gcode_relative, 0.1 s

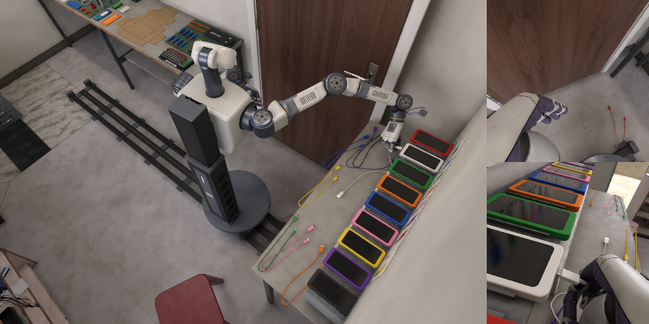R 407 -719 877, -7 -42 -90, -99 17 0, 0, tips 16 42 105, 19 51 107, 7 44 66, -10 42 57, -22 41 53. L 364 64 785, -50 -44 -74, -86 21 46, 96, tips 15 12 123, 21 -106 124, 4 -106 125, -13 -107 122, -28 -104 102. Base. Camera -589 -728 2104, 39 39 -84, 59 -80 -10

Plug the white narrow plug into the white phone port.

T1 G91 G1 X-2.2 Y0.8 Z1.2 A-0.8 B0.1 C0.5 S9.2
T1 M100 (thumb) 0.0 -2.6 0.9
T1 M100 (index) -0.5 2.5 0.9
T1 M100 (middle) 0.0 -0.2 0.9
T1 M100 (little) -0.2 -0.2 -1.0
